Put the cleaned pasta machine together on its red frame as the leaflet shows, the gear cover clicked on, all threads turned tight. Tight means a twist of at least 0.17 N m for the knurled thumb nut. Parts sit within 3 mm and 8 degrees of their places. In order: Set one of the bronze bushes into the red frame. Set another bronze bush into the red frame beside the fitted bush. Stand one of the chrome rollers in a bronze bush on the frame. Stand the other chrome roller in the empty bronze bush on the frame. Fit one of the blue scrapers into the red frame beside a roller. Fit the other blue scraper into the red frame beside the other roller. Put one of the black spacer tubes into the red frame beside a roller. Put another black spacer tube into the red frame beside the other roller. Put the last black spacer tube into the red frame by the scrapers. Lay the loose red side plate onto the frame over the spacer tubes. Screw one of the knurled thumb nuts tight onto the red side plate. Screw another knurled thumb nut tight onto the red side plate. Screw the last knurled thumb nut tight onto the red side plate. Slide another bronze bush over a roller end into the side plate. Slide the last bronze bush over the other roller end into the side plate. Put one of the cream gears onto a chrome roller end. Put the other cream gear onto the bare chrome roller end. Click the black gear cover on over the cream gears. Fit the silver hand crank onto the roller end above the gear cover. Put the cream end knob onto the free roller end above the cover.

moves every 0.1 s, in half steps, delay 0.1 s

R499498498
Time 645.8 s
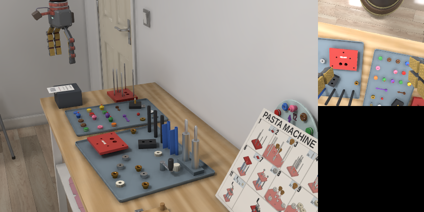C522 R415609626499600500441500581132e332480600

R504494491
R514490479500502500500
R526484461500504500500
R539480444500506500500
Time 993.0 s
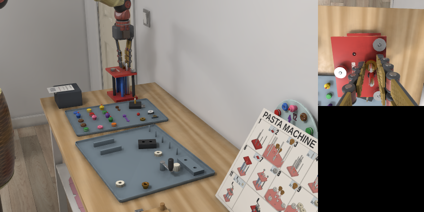C522 R458650750499600499589501545021e391542677

R499508496
hold
R499498498
hold
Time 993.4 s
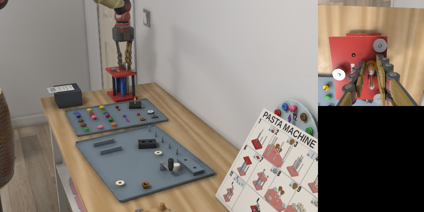C522 R458651750499600499589501545021e392543677

hold
hold
R499498496500500500514
hold
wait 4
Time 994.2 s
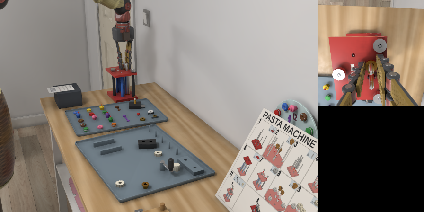C522 R458651750499600499589501545024e392543677

hold
R499498498
R499490498
R499474498
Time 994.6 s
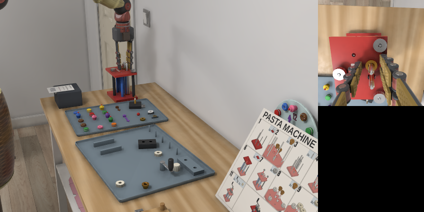C522 R458651750499600499589501545035e392543677

R499452496
R497434495
R499432489
R500442484
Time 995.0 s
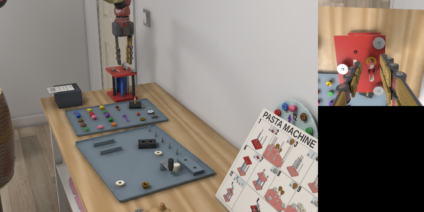C522 R458641750499600499589501545035e390536675

R502460466500500500500
R508472444
R512478420500502500500
R512484402
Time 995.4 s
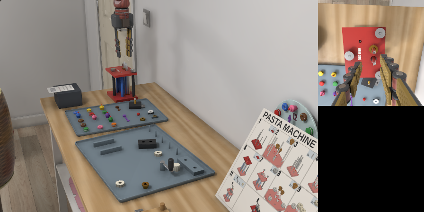C522 R459634742499600500589501545035e389527668

R515488392500502500500
R514494388500502500500
R516498386
R516500386498502500500
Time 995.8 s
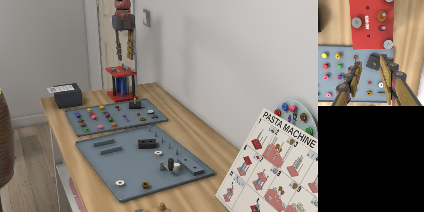C522 R462632719500600500590500543035e389516655

R515500388
R514502388498502500500
R514504386
R514506386500502502500
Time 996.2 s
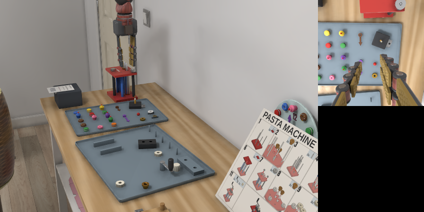C522 R465633695500600500591500542035e389510643

R516506386
R516508386498502500500
R515508388
R513508390498502500500
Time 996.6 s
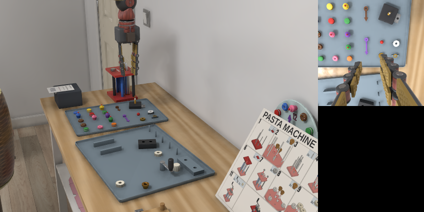C522 R469636671500600500591500541035e390506632

R513510390498504500500
R515512390
R515512390
R513512390498502500500
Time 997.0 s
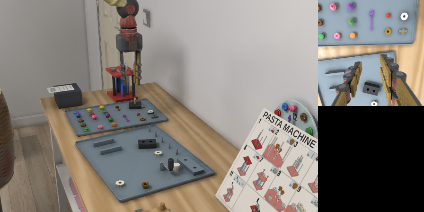C522 R472638648500600500592500539035e392506621

R513514390
R513514390498502500500
R513516390
R513516392498502500500
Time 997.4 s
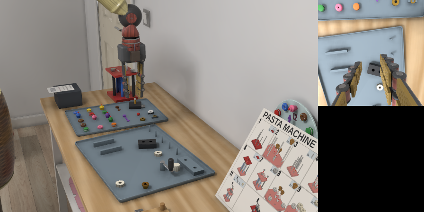C522 R476642624499600500592500538035e395507610

R513516392
R513516392499502498500
R512518394499502498500
R512520394498502500500
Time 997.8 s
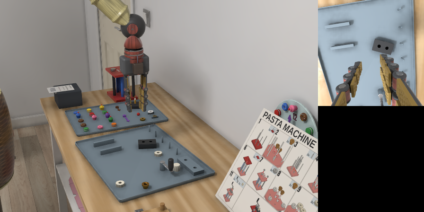C522 R479647600500600501593500537035e398510599

R512520394498502500500
R514522394498502500500
R512524394498502500500
R512526394
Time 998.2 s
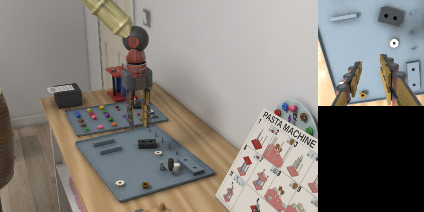C522 R482652577499600501593500535035e403516588

R512528396499502498500
R511532398
R510538402498502500500
R510542412498502500500
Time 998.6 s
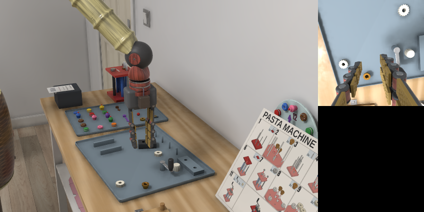C522 R485660555500600501594500534035e407525576

R509544430
R506546452
R502544476
R498536493
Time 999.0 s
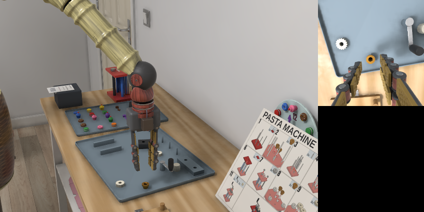C522 R488670541499600501594500533035e411534569

R498520501
R498506501
hold
hold
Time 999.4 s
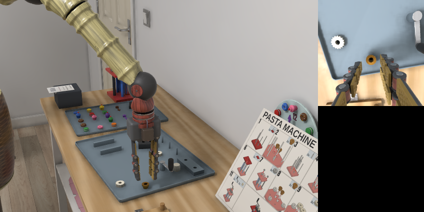C522 R488675540500600500594500534035e412536568

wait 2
R497496503
R497496505
R497494505
hold
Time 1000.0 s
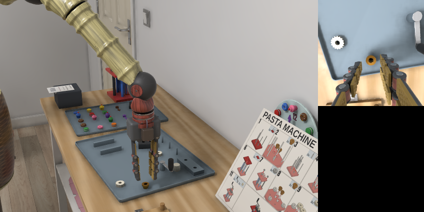C522 R487675541500600500594500534035e412536569

hold
hold
R496506499
R496514501
R496522501
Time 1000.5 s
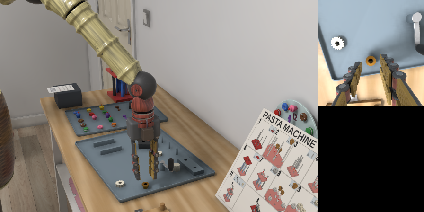C522 R487676541500600500594500534035e413537568

R498520501
R498518500
R498510500
R496504501
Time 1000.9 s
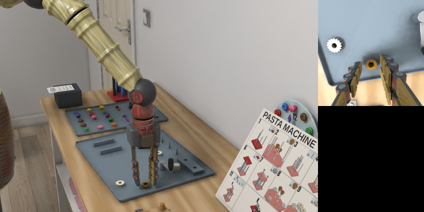C522 R487681541500600500594500534035e414540568

hold
hold
hold
R498496500500502500483
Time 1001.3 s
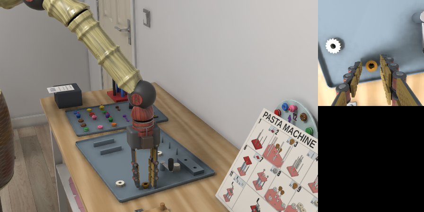C522 R487681541500600500594500534035e414540568

hold
hold
hold
hold
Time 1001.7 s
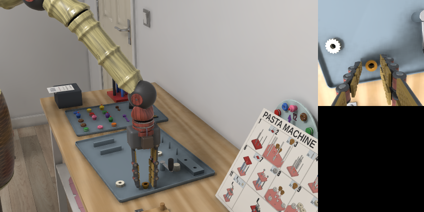C522 R487681541500600500595500533033e414540568

hold
hold
hold
R498494501
R498480501500500500496
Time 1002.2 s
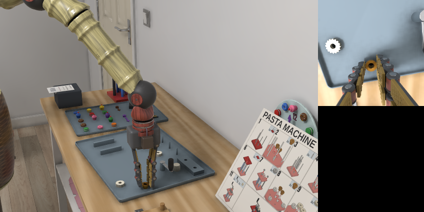C522 R487681541500600500595500533021e414540568

R497462505
R495446519
R490438539
R489434561
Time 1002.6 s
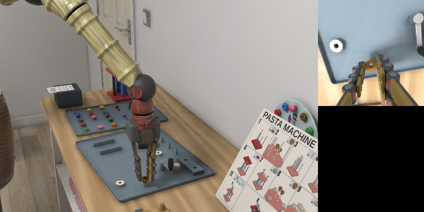C522 R487673544500600500594500533021e411532571

R486436581
R484442595
R483448601
R484454603502502500500
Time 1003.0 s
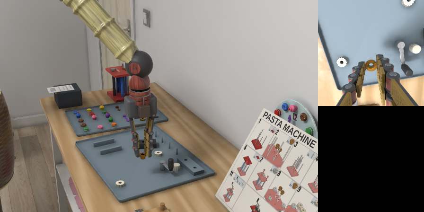C522 R485661562500600499594500533021e406521583

R485458603
R484460605
R484462605
R484464607502502500500
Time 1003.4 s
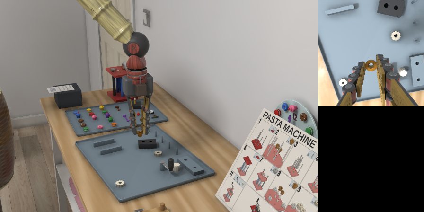C522 R482652584500600499595500532021e401513594

R481468609
R483468609
R484470607501502502500
R484470607
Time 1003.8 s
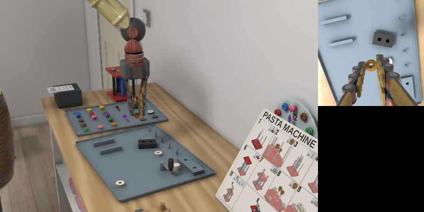C522 R479646607500600499595500531021e397508606

R483472609
R483472609
R483472609
R485474610502502500500
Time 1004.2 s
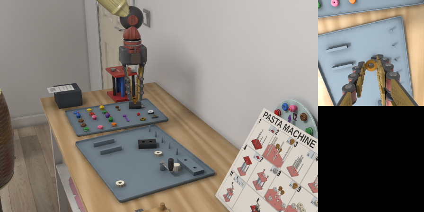C522 R475641630500600499595501530021e393506616

R485476610
R483478609
R481478609
R483476609502502499500
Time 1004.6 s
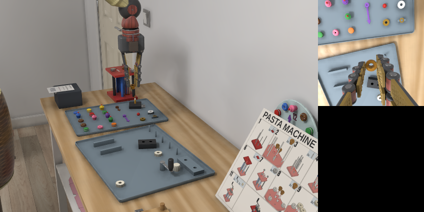C522 R473637651499600499596501529021e392506624

R485476610
R483480609502502500500
R483482609
R483480609
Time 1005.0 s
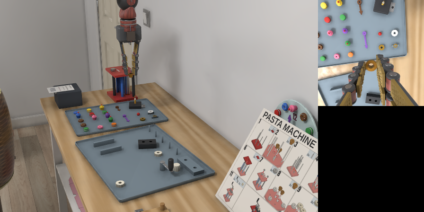C522 R470633675500600499596500528021e390507635

R484482607
R484482607502502500500
R484482607
R484484607
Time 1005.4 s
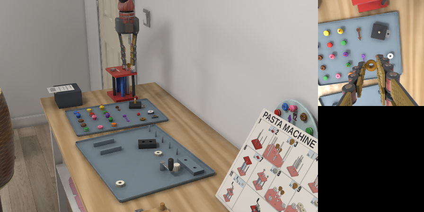C522 R466629702499600499596501527021e389512649

R484486607
R484488607502502500500
R484490605
R486492596
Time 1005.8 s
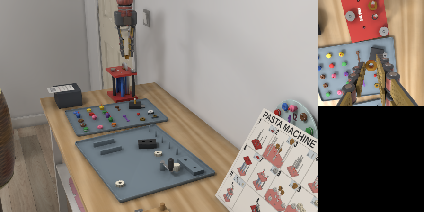C522 R463627725499600499597501526021e389521662

R488494581
R491500562
R493506544
R497524522
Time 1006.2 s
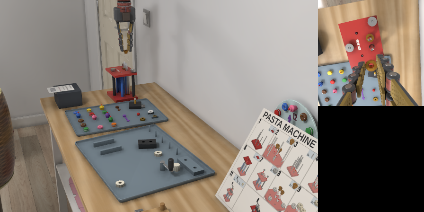C522 R461627743499600499597501526021e390529670

R497538505
R499540496
R499530496
R499514496
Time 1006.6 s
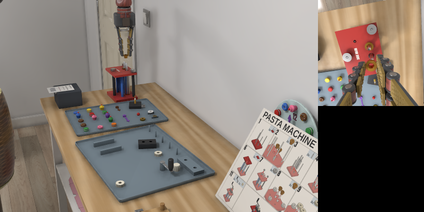C522 R461634745499600500597501526021e391532672

hold
hold
hold
hold
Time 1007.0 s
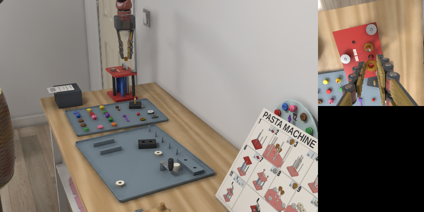C522 R461637745499600500597501526021e391533672

hold
R500496492
R500496492
hold
hold
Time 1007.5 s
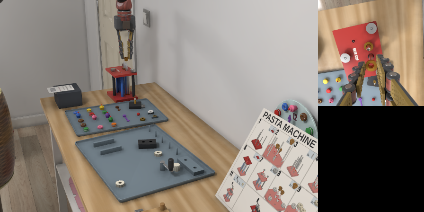C522 R461637744499600500597501526021e391533672

hold
R499502498
R499508498
R497506497
hold
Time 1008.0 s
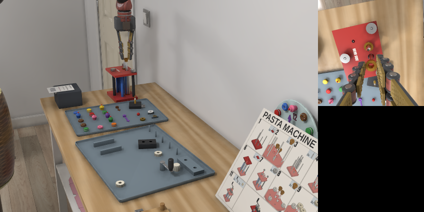C522 R461638744499600500597501526021e391534672

hold
hold
hold
R501500496
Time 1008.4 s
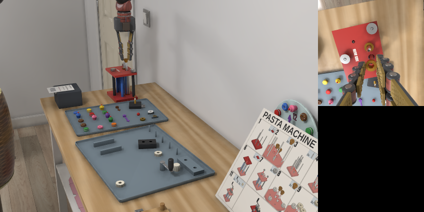C522 R460638744499600500597501526021e391534672

R501506496
R499508496
R499506496
R499506496
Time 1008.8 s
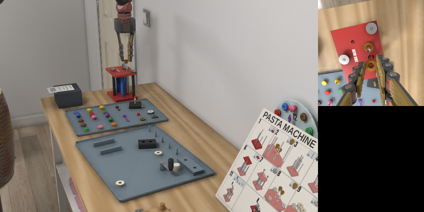C522 R461640744499600500597501526021e391535672

R499506496
R499508496
R499506498
R499508498
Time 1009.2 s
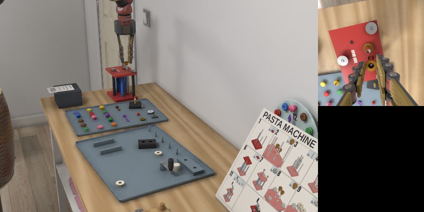C522 R461643744499600500597501526021e392536672

R499506498
R497508495
R499506496
R499506496
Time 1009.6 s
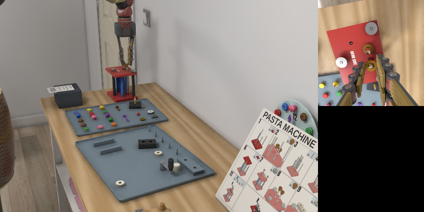C522 R461645744499600500597501526021e392537673

R499506498
R499508498
R499508498
R499506496
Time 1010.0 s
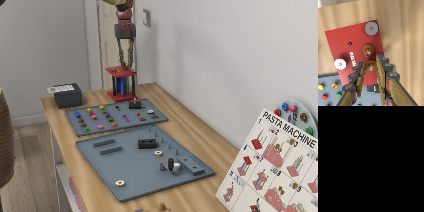C522 R461647744499600500597501526021e393538673

R499506496
R499506496
R499508496
R499508496
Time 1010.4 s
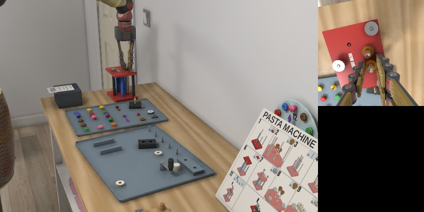C522 R461650744499600500597501526021e393539673

R499506496
R499502496
hold
hold
